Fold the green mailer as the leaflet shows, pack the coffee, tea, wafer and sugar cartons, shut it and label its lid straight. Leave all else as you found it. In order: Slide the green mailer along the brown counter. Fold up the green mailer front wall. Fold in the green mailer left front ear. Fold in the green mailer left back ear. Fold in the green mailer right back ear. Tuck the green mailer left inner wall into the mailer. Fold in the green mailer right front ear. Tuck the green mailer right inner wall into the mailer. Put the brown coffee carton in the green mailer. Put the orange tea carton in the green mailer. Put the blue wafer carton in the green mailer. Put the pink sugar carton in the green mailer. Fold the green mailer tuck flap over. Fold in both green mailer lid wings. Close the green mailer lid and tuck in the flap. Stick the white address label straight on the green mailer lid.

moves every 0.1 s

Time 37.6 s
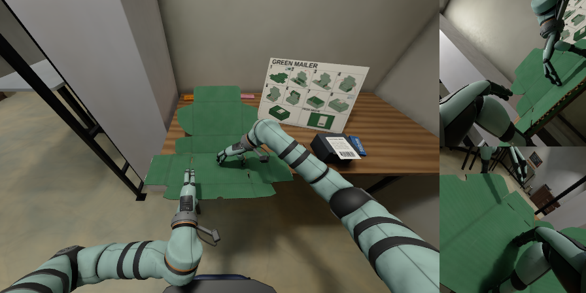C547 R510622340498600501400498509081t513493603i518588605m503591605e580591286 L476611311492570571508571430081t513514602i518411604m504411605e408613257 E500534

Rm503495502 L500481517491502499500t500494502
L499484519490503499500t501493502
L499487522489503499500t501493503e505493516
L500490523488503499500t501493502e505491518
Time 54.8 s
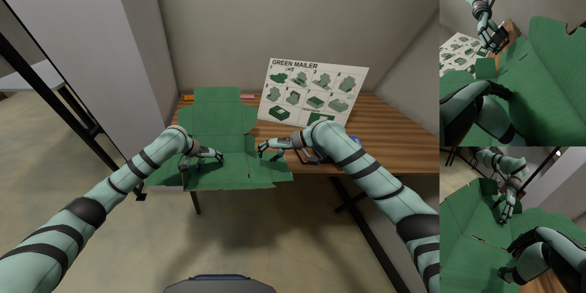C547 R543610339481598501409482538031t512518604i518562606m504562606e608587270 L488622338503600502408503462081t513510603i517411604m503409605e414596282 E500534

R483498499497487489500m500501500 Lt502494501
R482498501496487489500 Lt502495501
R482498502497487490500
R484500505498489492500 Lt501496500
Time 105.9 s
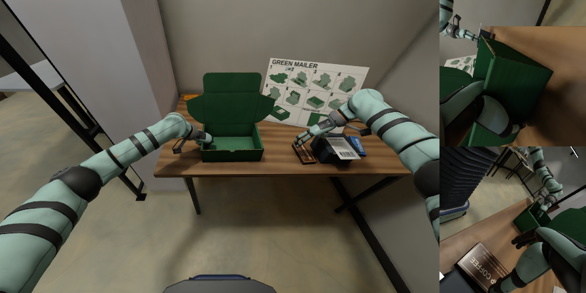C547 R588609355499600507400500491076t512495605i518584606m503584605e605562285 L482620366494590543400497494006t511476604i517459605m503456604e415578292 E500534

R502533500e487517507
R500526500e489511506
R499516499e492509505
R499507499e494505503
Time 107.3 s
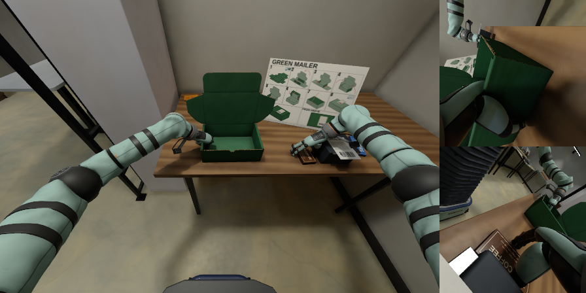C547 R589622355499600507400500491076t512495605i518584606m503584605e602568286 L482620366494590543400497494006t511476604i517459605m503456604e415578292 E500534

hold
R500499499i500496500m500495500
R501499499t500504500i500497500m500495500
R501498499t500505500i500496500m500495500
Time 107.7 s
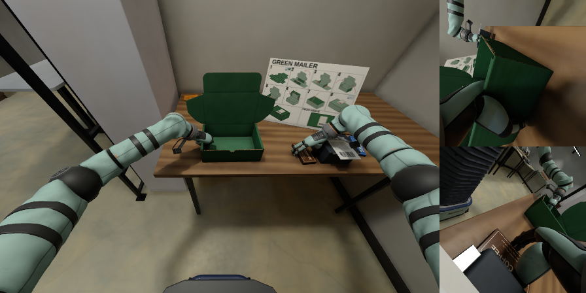C547 R589622355499600507400500491064t513501605i518578606m503577605e601568286 L482620366494590543400497494006t511476604i517459605m503456604e415578292 E500534

Rm500495500
R500499499t500504500i500497500m500495500
R501499499t500504500i500497500m500495500
Rt500504500i500496500m500495500
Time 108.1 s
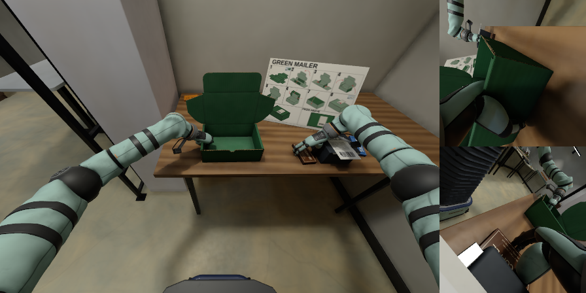C547 R590622355499600507400500491056t513505605i517574606m504572605e601568286 L482620366494590543400497494006t511476604i517459605m503456604e415578292 E500534

Rt500499500m500500499
Ri500496500m500501500
Ri500496500
hold
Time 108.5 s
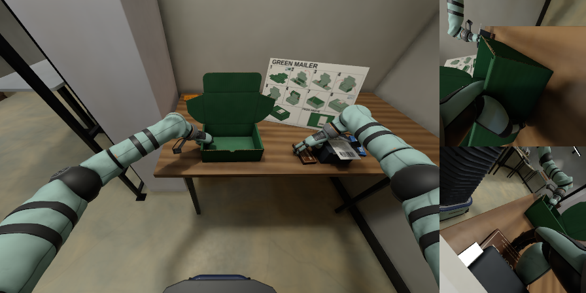C547 R590622355499600507400500491056t513504605i517571606m503573605e601568286 L482620366494590543400497494006t511476604i517459605m503456604e415578292 E500534

Rt500504500i500499500m500498500
Rt500512500i500496500m500496500
Rt501519499i500491499m500494499
Rt501519498i500489499m500494499
Rt501518498i500488499m500493499
Rt501518498i500488499m500493499
R499498499
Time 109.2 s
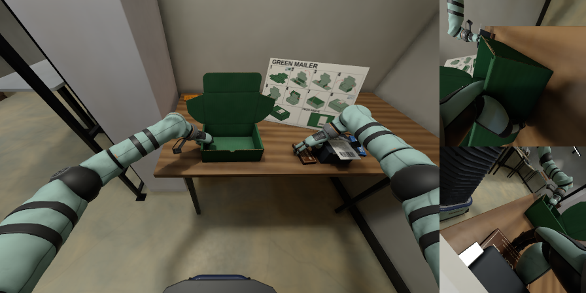C547 R590622355499600507400500491051t513508605i518570606m503571605e601568286 L482620366494590543400497494006t511476604i517459605m503456604e415578292 E500534

R499492499 Lt500491498i500505498
R499484499
R496475499
R491469499
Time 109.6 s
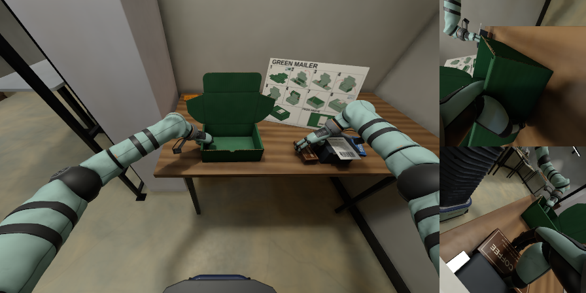C547 R589615355500600507400500491051t513507605i518570606m503571605e603565285 L482620366494590543400497494006t511476604i517459605m503456604e415578292 E500534

R475472501
R460478503499501500500
R450481504
R447482504500501501500
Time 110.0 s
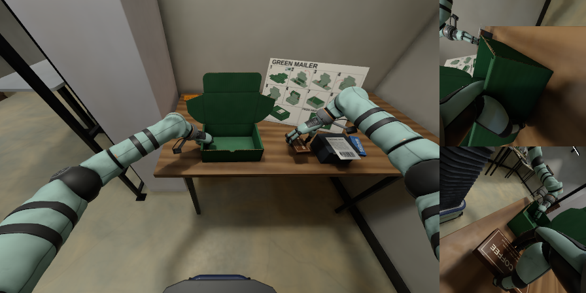C547 R574605356500600507400501492051t513507605i518570606m503571605e603562286 L482620366494590543400497494006t511476604i517458605m503456604e415578292 E500534

R446483504e487494511
R447483504500501501500
R447484505500501500500
R448487505500501500500
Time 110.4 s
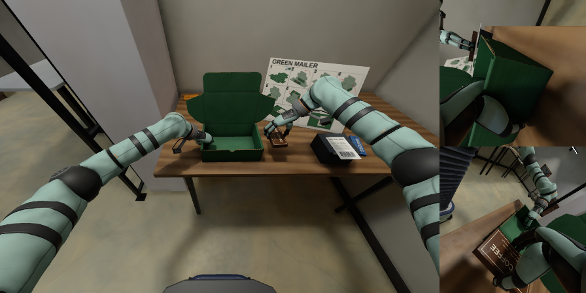C547 R551598358500600507400501493051t513507605i518570606m503571605e597559291 L482620366494590543400497494006t511476604i517458605m503456604e415578292 E500534

R448491504500502501500
R448495504
R449497504
R449499504501501500500
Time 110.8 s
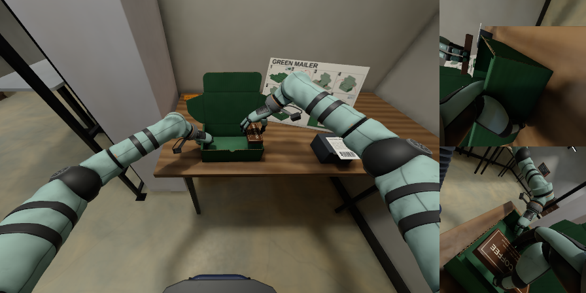C547 R528596360500600506400500495051t513507605i518570606m503571605e585559297 L482620366494590543400497494006t511476604i517458605m503456604e415578292 E500534

R449500504
R449500504500501500500
R449500504500502501500
R452500504e457494506
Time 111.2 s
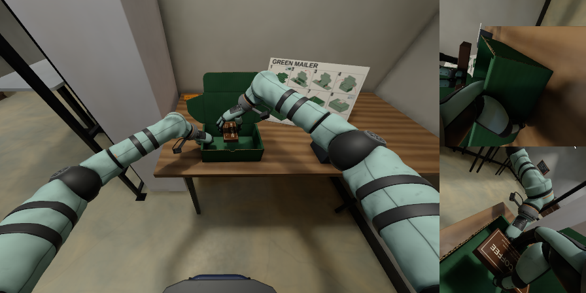C547 R506597362500600506400500497051t513507605i518570606m503571605e568558302 L482620366494590543400497494006t511476604i517458605m503456604e415578292 E500534

R469499502
hold
R500499500501500500500
hold
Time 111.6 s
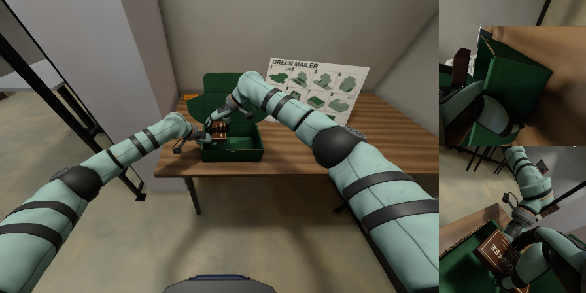C547 R497597363500600507400500497051t513508605i518570606m503571605e560557302 L482620366494590543400497494006t511476604i517458605m503456604e415578292 E500534

hold
R501499499
Lt502491498
R508503499
R523510500
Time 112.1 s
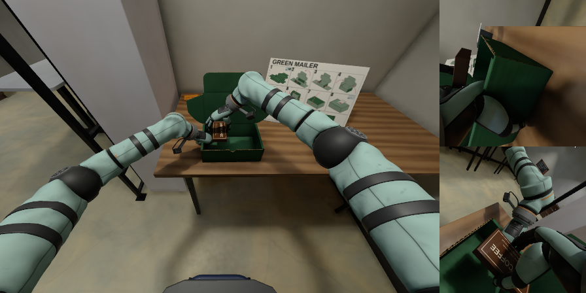C547 R499597363500600507400500497051t513508605i518570606m503571605e562557302 L482620366494590543400497494006t511476604i517458605m503456604e415578292 E500534

R534516501
R538518501
R536519500
R532520500
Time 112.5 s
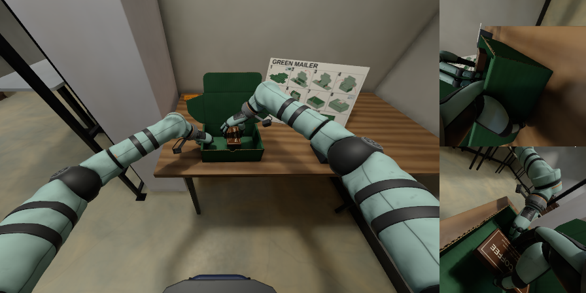C547 R514606363500600507400500497051t513507605i518570606m503571605e572563300 L482620366494590543400497494006t511476604i517458605m503456604e415578292 E500534

R524523500
R514527500
R505527499
R501521499
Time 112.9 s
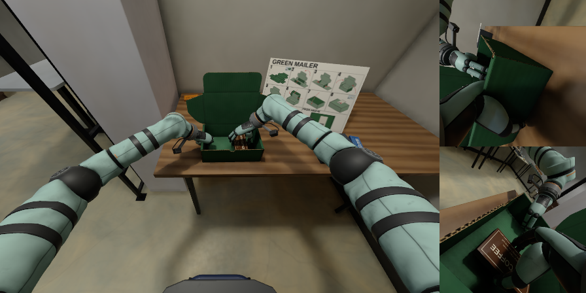C547 R521617364500600507400500497051t513508605i518570606m503571605e574569298 L482620366494590543400497494006t511476604i517458605m503456604e415578292 E500534

R500512499
R500504499
hold
R500499499
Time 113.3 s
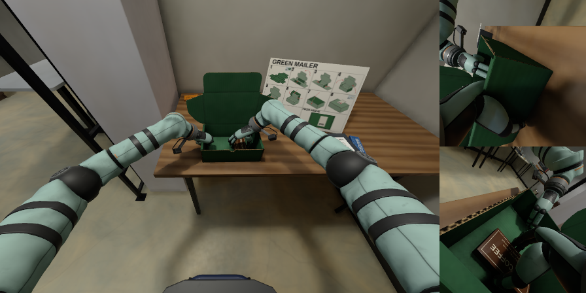C547 R521621364500600507400500497051t513508605i518570606m503571605e573571298 L482620366494590543400497494006t511476604i517458605m503456604e415578292 E500534

hold
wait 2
R501499499
hold
hold
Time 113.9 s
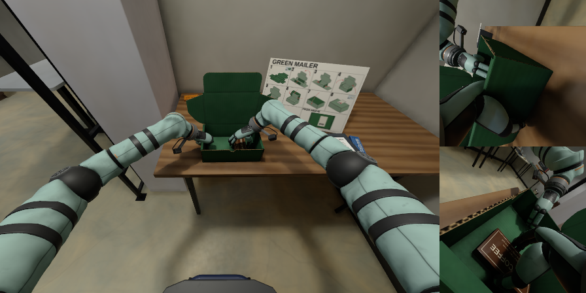C547 R521621364500600507400500497051t513507605i518570606m503571605e574571298 L482620366494590543400497494006t511476604i518458605m503456604e415578292 E500534

hold
Rt501510500i499493500m500496500 L500502500t501495499i500503499
Rt500501500i500499500m500499500 L500501500t500499500i500501500
Rt500499500i500501500m500501500 L500500500t500501500i500499500m500499500
Rt500499500i500502500m500502500 L500497500t500502500i500498500m500498500
R500498499t500498500i500502500m500502500 L499491499499499499500t500502500i500496500m500497500
Rt500498500i500503500m500503500 L499484499496497498500t500502500i500496500m500496500
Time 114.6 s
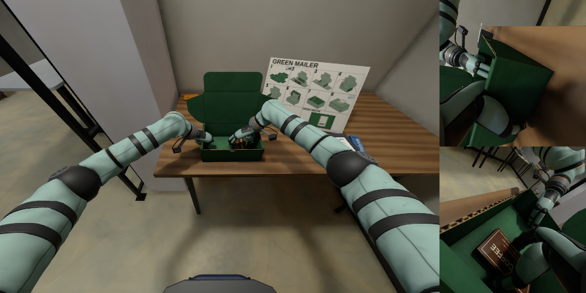C547 R521621363500600507400500497056t513505605i518573606m503573605e574570297 L482619365495591542400497493010t511478604i517457606m503454604e415577291 E500534

Rt500493500i500508500m500508500 L498473497493495497500t501508500i500486500m500489501
R500495497t500493500i500509500 L497464496491494496500t501513500i500474496m500483501
R500481498i500506500 L497460497490493495500i500476497m500484501
R501466498e504482504 L494461496491491495500t501505501i500486499
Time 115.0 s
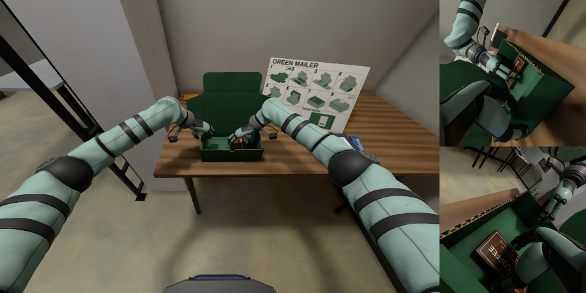C547 R521617363500600507400500497070t513498605i518581606m503580605e575569297 L481605364497595530401502485038t512488604i517437604m503439605e413570293 E500534

R501459498i500499500e504478505 L484465490493488496500t501500500i500497501
R501459498e503480504 L473468483496486498500t501497500
R505463494500501500500e509484501 L467469479498484499500
R513469489500503500500e519488496 L463470477498482499500
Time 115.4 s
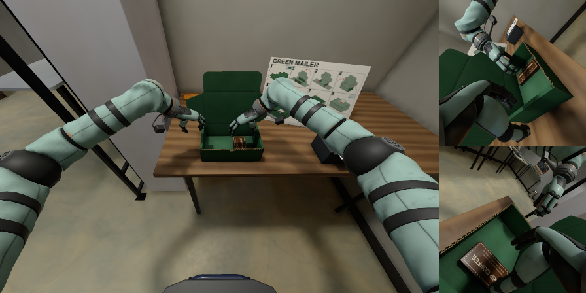C547 R522600362500600507400500498071t513497605i518580606m503581605e580560298 L471591358496597523407504464041t513488604i517434605m503435605e401561289 E500534

R527479480500505501500e535493487 L463470477498482499500
R539489472499508501500 L463471477498482500500
R545494468499509500500 L463470477499482500500
R545495468499509500500 L463470477499482500500
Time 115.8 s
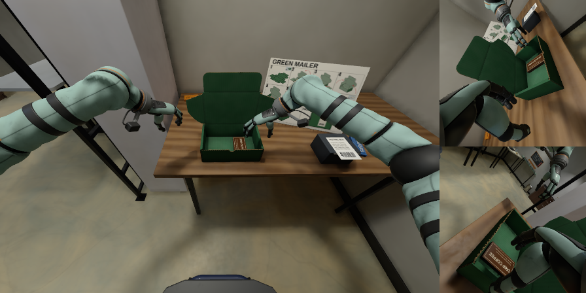C547 R537594352501600508400500509071t513497605i518580606m503581605e600558289 L454578348491598520420505440040t513487604i517434605m503435605e385551278 E500534

R544494468499509500500 L462470477498482500500
R544494468499509500500 L462470477498482500500
R544494468499509500500 L462470478498482499500
R545494468499508500500 L462470478498481499500
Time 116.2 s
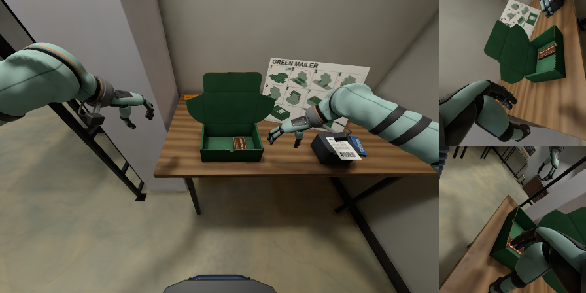C547 R556592339502600508403500523071t513497605i518580606m503581605e618553272 L438566338488598515440505420040t513487604i517434605m503435605e376539265 E500534

R545494468499508500500 L462470477498481500500
R541495471499508500500 L462470477498482500500
R525496482499506500500 L462470477498482500500
R509498494 L461469478499482500500
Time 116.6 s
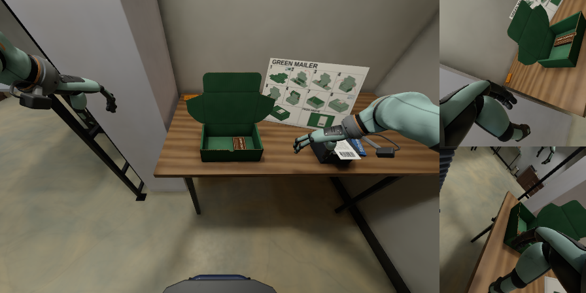C547 R572590328503600507406500533071t513497605i518580606m503581605e628546255 L421553329485598509464503407040t513487604i517434605m503435605e371529250 E500534

L461470479499482500500
L461470478498481500500
R500499499 L461470477498481500500
L461469477498482500500
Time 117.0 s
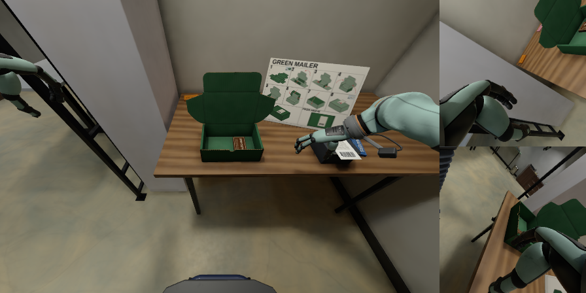C547 R572590328503600506406500534071t513497605i518580606m503581605e628546255 L405540319485599503492502400040t513487604i517434605m503435605e370523237 E500534

L461469477498482500500
L464472479499483501500
L478482487499489501500
L492493495
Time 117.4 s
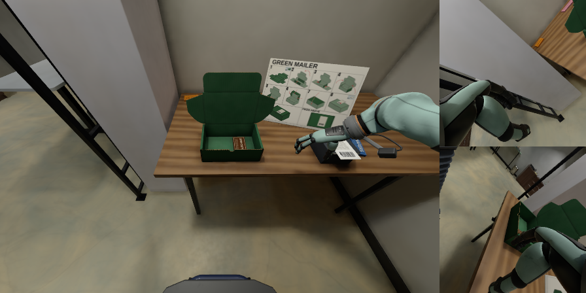C547 R572590328503600506406500534071t513497605i518580606m503581605e628546255 L391530311485599498514500401040t513487604i517434605m503435605e370521231 E500534

hold
hold
hold
hold
hold
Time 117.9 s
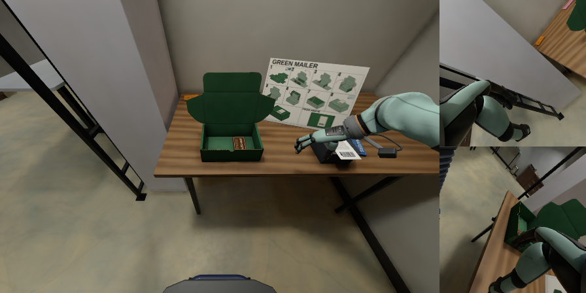C547 R572590328503600506406500534071t513497605i518580606m503581605e628546255 L390530311484599498515500401040t513487604i517434605m503435605e370521231 E500534

L500498498
hold
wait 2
B501500497
B505501490
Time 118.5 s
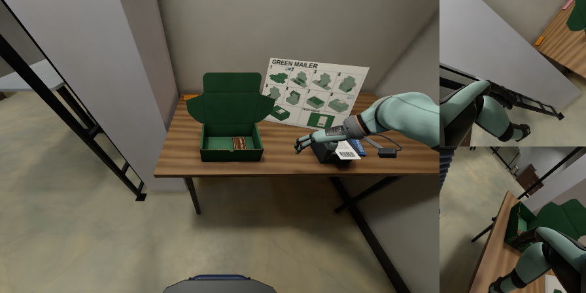C547 R572590328503600506406500534071t513497605i518580606m503581605e628546255 L390529310484599498515500401040t513487604i517434605m503435605e370521231 E500534

L500499499 B510502479
B516502467
B521502457
B525503448
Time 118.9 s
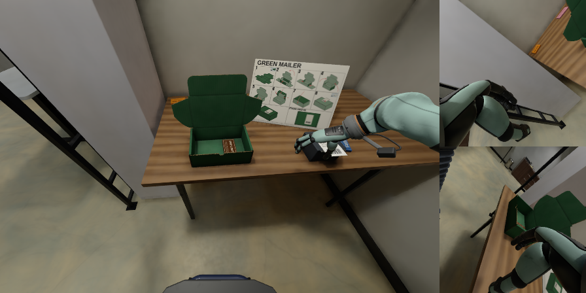C547 R573590328503600506406501534071t513497605i518580606m503581605e628546256 L390530311484599498515500401040t513487604i517434605m503435605e370521232 E500534

B528503440
B532503433
B535503428
B536503424
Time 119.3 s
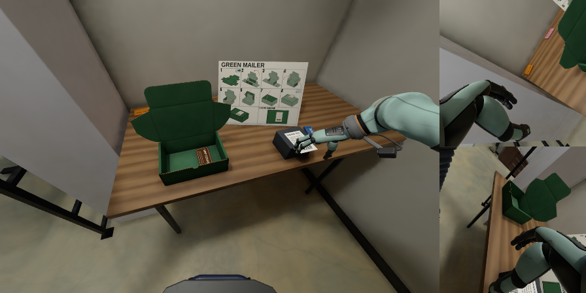C547 R573590328503600507406501534071t513497605i518580606m503581605e628546256 L390529311484599498515500401040t513487604i517434605m503435605e370521232 E500534

B536503423
B537503423
B536503425
B534503428
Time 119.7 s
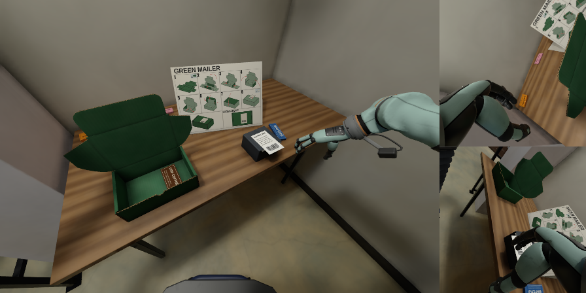C547 R573590328503600506406501534071t513497605i518580606m503581605e628546255 L390530310484599497515500401040t513487604i517434605m503435605e370521231 E500534

B531503434
B528503441
B524502449
B520502458
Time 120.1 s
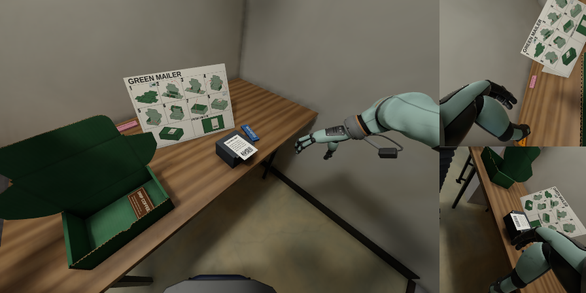C547 R573590327503600506406501534071t513497605i518580606m503581605e628546254 L390529310484599497515500401040t513487604i517434605m503435605e370521230 E500534

B515502469
B509501480
B504501492
hold
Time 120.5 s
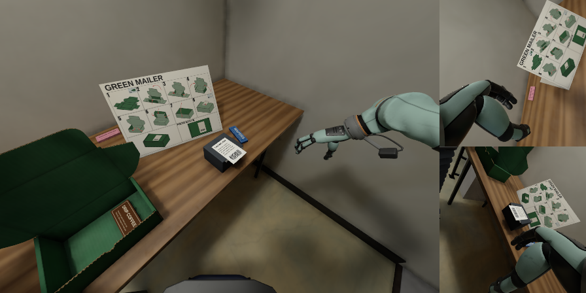C547 R572590327503600506406500534071t513497605i518580606m503581605e628545254 L390529310484599497515500401040t513487604i517434605m503435605e370521230 E500534

hold
hold
hold
hold
